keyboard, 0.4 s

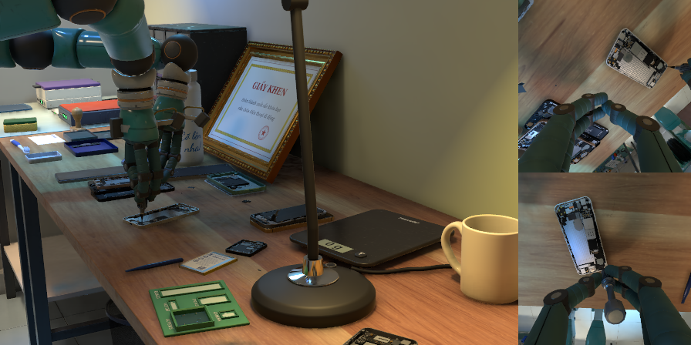R -207 328 1171, 0 100 0, 54 0 -84, 4, tips 0 -11 145, 12 8 146, -12 12 145. L -202 335 1324, -20 95 -24, -33 -29 -90, 0, tips 0 4 144, 12 -4 146, -12 -5 146. Base. Camera 391, -1 25 97, 100 2 0

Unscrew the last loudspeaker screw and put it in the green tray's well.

R> f2 x4
